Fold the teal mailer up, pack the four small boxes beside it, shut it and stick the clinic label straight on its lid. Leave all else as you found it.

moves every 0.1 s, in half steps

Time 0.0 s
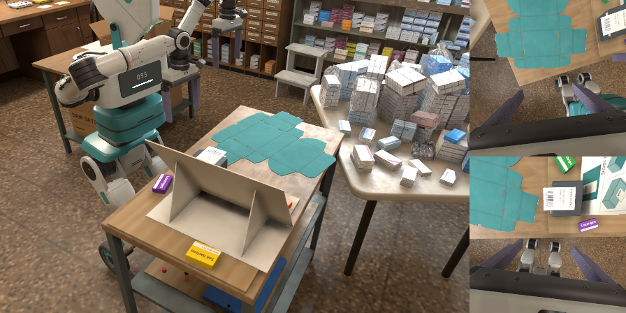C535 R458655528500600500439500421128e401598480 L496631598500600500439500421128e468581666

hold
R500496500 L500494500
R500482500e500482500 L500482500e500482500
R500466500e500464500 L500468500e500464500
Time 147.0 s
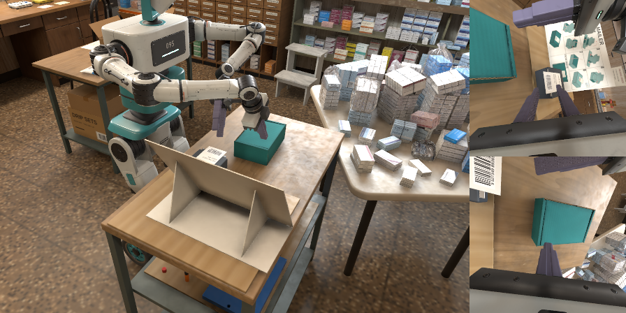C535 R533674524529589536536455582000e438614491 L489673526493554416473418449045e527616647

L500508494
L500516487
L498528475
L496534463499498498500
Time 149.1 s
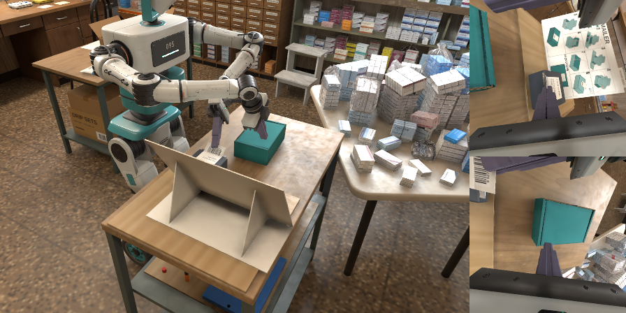C535 R533674524529589536536455582000e438614491 L487679511494553415473418450000e524622633

hold
hold
R500500500
hold
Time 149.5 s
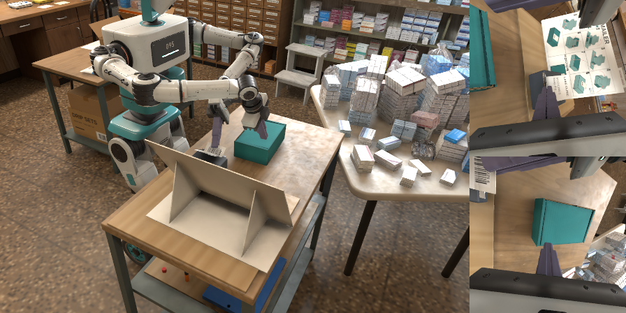C535 R533674524529589536536455582000e438614491 L487679511494553415473417451000e524623633

hold
L501502502
L500492500
L496474495
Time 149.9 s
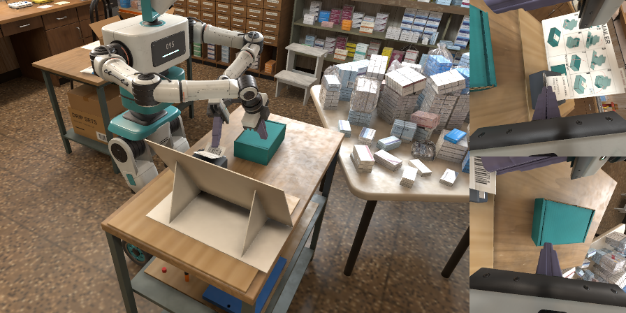C535 R533674524529589536536455582000e438614491 L488677511494554416473418450000e524619632

L492456490
L493444486
L492436484
L492432484e491434486
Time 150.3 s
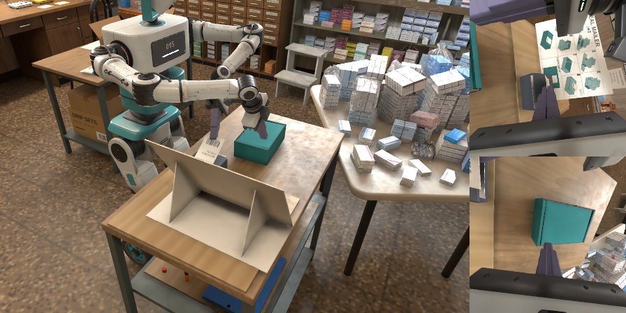C535 R533674524529589536536455582000e438614491 L486665508494554416473418449000e522607629

L493434486e490438491
L501456497501494502500e492462494
L512482511503484503500
L531488527507466502500
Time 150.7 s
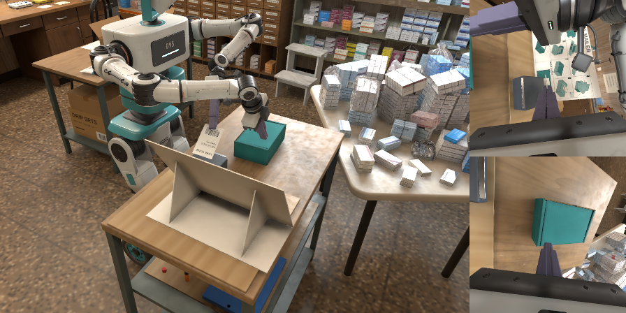C535 R533674524529589536536455582000e438614491 L486657508498555417476419447000e521602629

L547482543510452503500
L555478553512440504500
L561478559515430505500e481456477
L564484562517428507500e473452465
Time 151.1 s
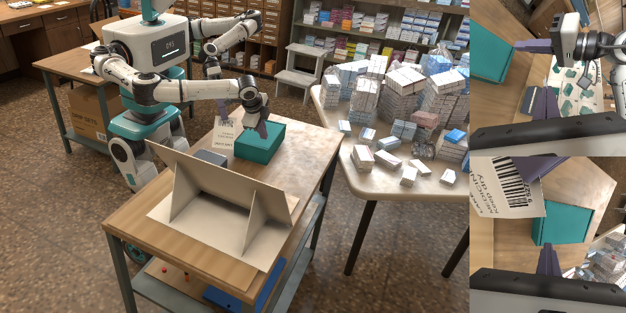C535 R533674524529589536536455582000e438614491 L498652519531563428505424436000e520597628

L567492563517428505500
L567504563508428497500
L565512564498426488500
L567522563494426483500
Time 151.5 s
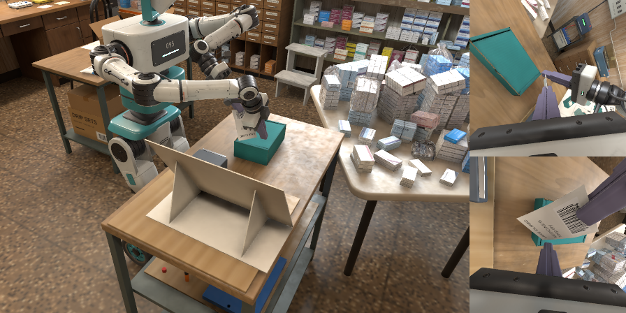C535 R533674524529589536536455582000e438614491 L512653533563565458539427444000e514592619

L564528562494428483500
L558530556495436485500e472512451
L549528548496444489500e466490457
L535518534497460491500e470482468
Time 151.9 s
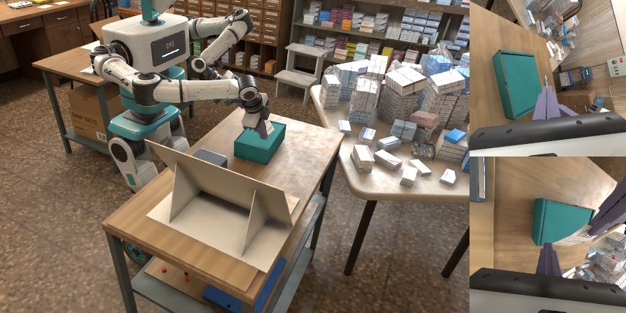C535 R533674524529589536536455582000e438614491 L525659545582556492552420470000e508594609

L520508520498476494500e483494481
L508504510e496500495
L503504503500498500500e500500500
hold
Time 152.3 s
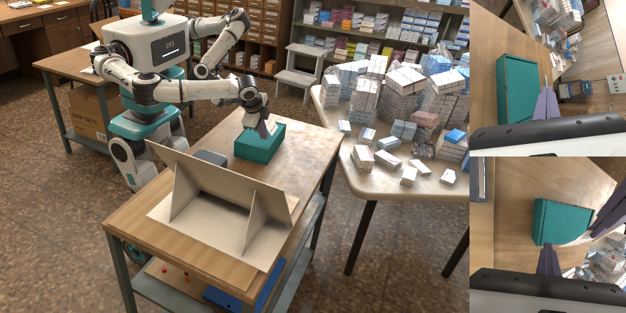C535 R533674524529589536536455582000e438614491 L528660548584554501552418477000e506593607

L499500498
L499502498
R502500506 L496514499
R502502512 L493528498
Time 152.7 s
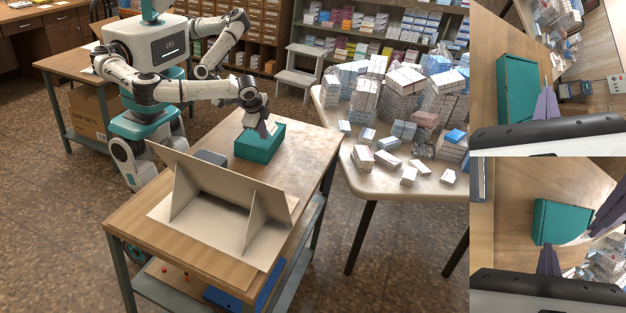C535 R533674524529589536536455582000e438614491 L528661548584554501552418477000e506594606

R504504524 L495532498
R508504533500498500500 L497530499
R510506545 L491532503
R510508554500498500500 L484534508
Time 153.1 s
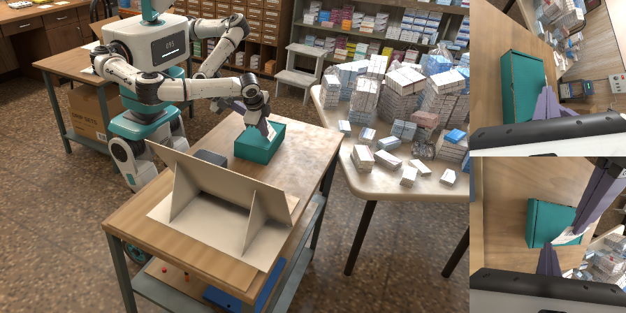C535 R534675531529589536535455582000e441614493 L526668548584554501552418477000e505598604

R511510555500496500500 L482534509
R512514551 L482534509
R510520539 L484534508
R506526528 L485534505
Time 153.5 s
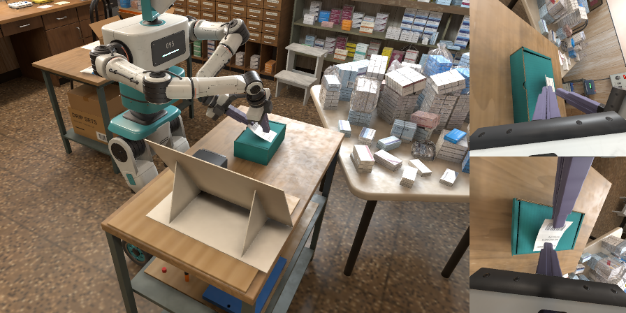C535 R537678542528589537534455583000e445615498 L522676550584554500552418477000e505602601

R503528520 L489530504
R503528514 L492526503
R503522509 L496516501
R505514507
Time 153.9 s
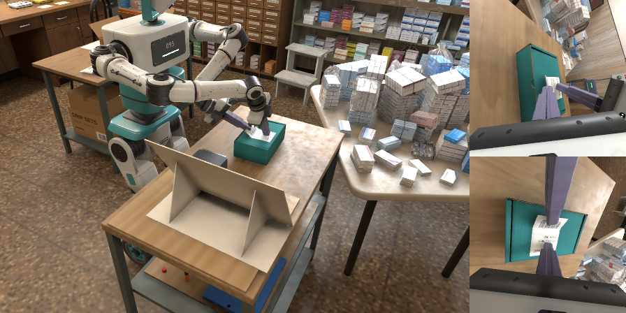C535 R537683545528589537534455583000e447618499 L521681550585553500552418477000e504606600

R513510500
R524510496
R531508491
R533508486 L496502499501500502511
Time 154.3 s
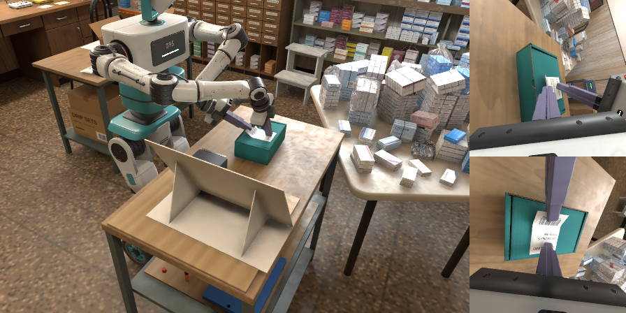C535 R540684545527589538534455583000e450619503 L521681550585553501552417477000e504606600

R523508488 L497500499
L499496498
hold
L500498500
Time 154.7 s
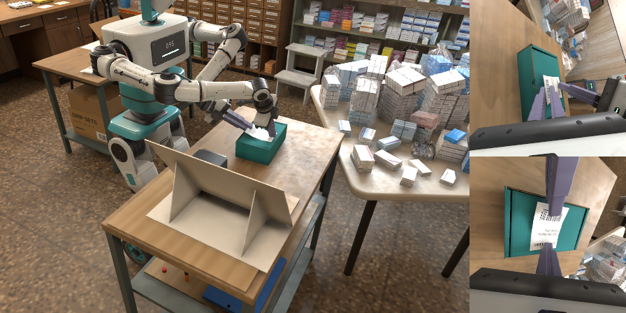C535 R543684544528588538533455583000e451620505 L521681550585553501552418477011e504606600

L491500505
R503506497 L482498509
L474492511
L472490512
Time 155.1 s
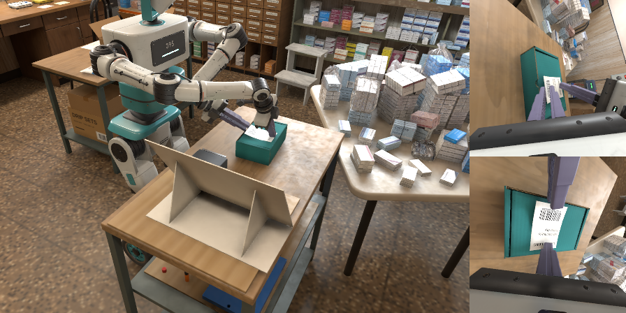C535 R543684544528588537533455583000e451619505 L517680552584554500552418477011e503605600

L482494509
L494498502
hold
hold
hold
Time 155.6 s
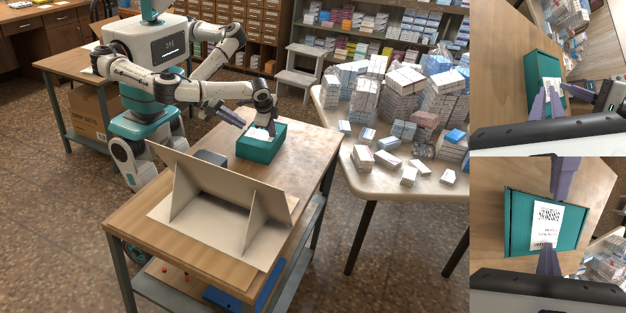C535 R543684544528588537533455583000e451619505 L515679553584554501552418477011e503605599

hold
L502502499
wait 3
L504486499500500500489
L515474495
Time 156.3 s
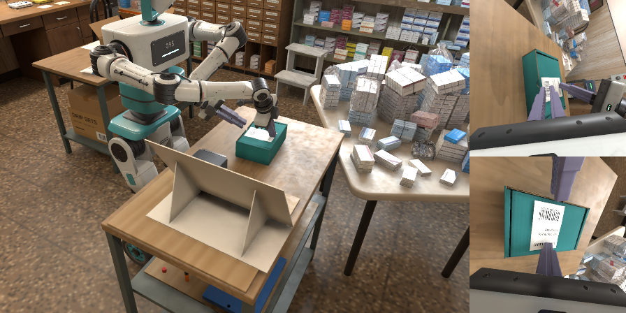C535 R543684544528588537533455583000e451619505 L515677553585553501552418477011e503604599

L551488488
L583510481
L582522479
L560526483
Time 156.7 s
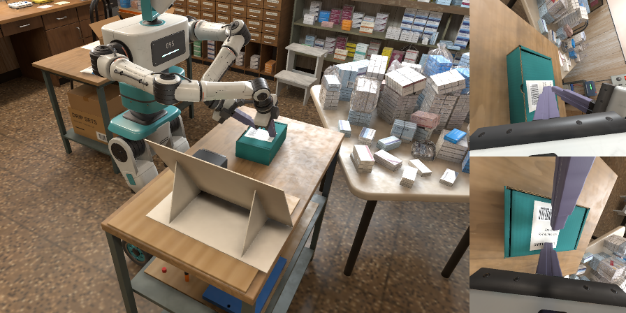C535 R543684544528588537533455583000e451619504 L530679549585553501552418477000e506603603

L535530490
L515528495
L492518503
L474508509
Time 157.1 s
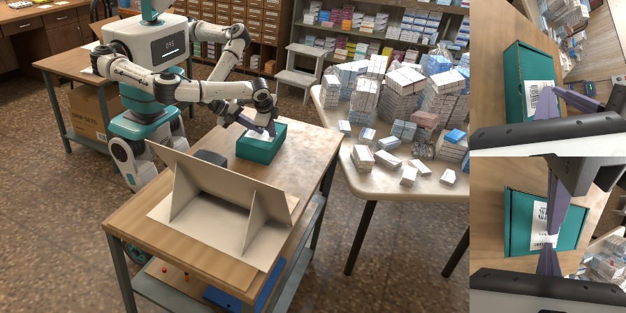C535 R543684544528588537533455583000e451619505 L533682549585553501551417478000e507606603

L459510517
L455508518
L455508518
L459508517
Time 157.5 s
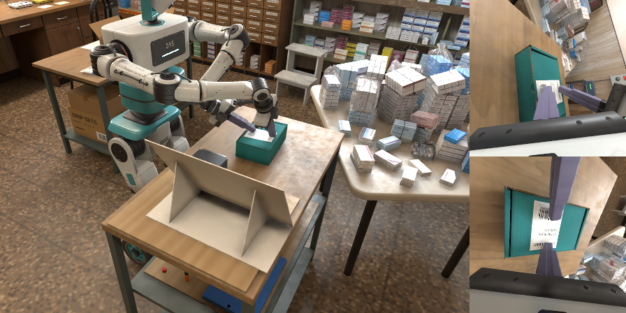C535 R543684544528588537533455583000e451619505 L525683552585552500551417478000e506607602

L466506512
L474506509
L483506506
hold
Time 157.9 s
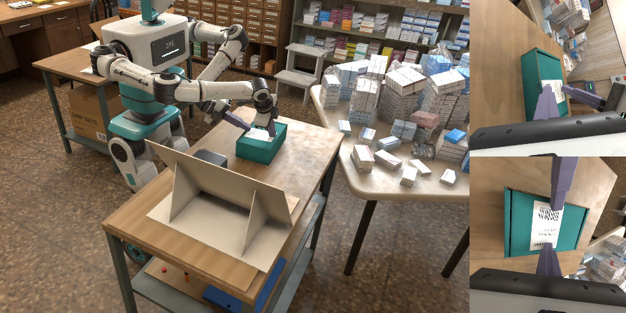C535 R543684544528588537533455583000e451619505 L521683554585552500551417478000e505607601

hold
hold
R501496496 L496496501
R500484494499500498510 L494484502501500504510
R497460486499500498507 L492462501501500502507
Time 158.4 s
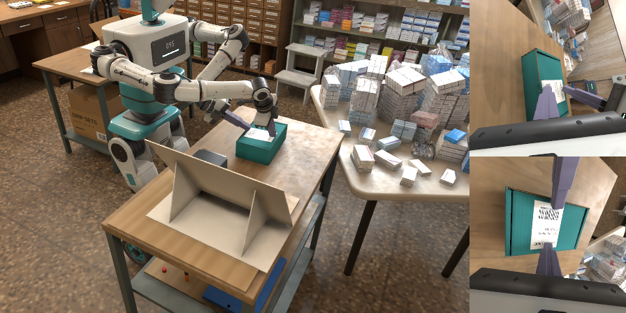C535 R543682543528589537533455583000e450619504 L520682554584554501552418477000e505606601

R490440478500500500529 L484444502500500500528
R475434458 L463436503e476442492
R466436440500500500540 L441438502500500500538e457432479
R465444438 L439444501e457442481
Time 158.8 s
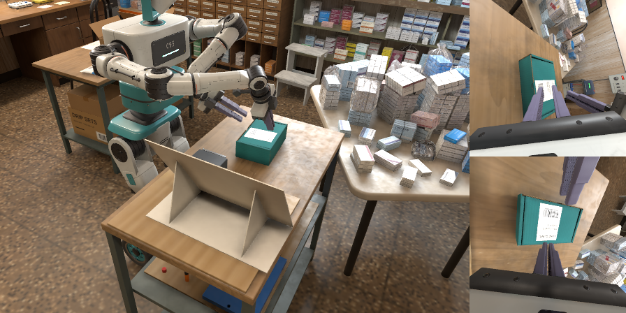C535 R539669534529589537533455583004e445612497 L512669554584554500552418477033e501594600

R472454451500500500540 L450456503500500500517e459450485
R482470468501498502540 L467472503e469466490
R489482481501498502540 L479484501
R495492491500500500540 L491492499
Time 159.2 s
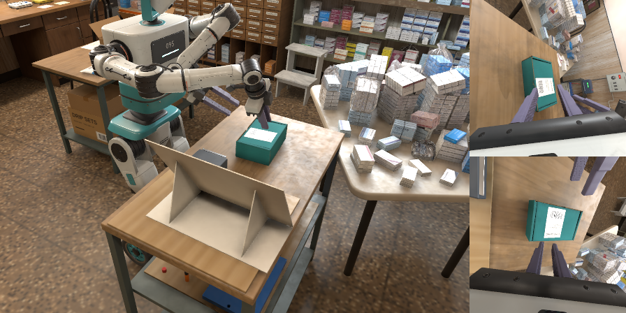C535 R534661526528588537533455583042e440609493 L504661554584554500552418477050e494587598

hold
hold
R500502500
hold
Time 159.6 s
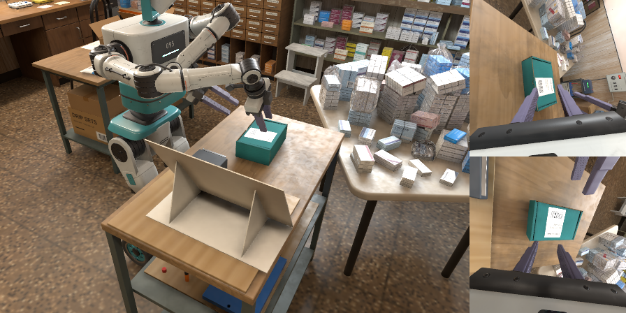C535 R534661526528588537533455583050e440609493 L504661554584554500552418477050e494587598

hold
hold
hold
hold
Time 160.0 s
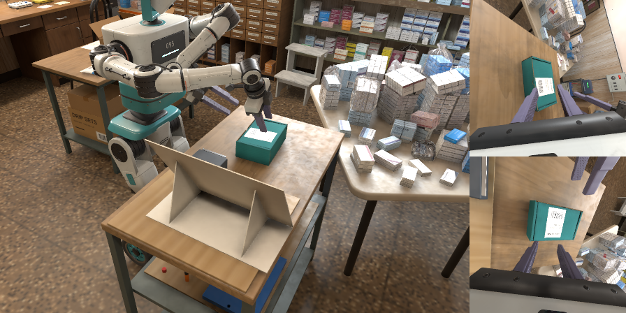C535 R534661526528588537533455583050e440609493 L504661554584554500552418477050e494587598

hold
hold
hold
hold
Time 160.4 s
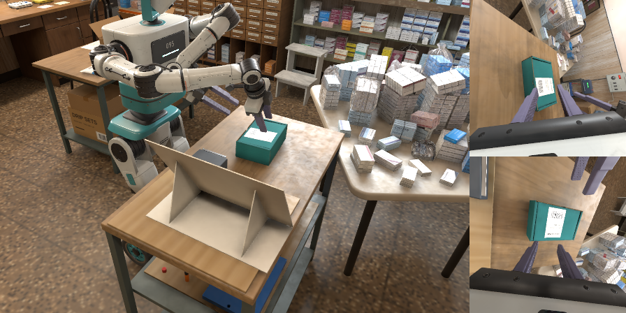C535 R534661526528588537533455583050e440609493 L504661554584554500552418477050e494587598

done
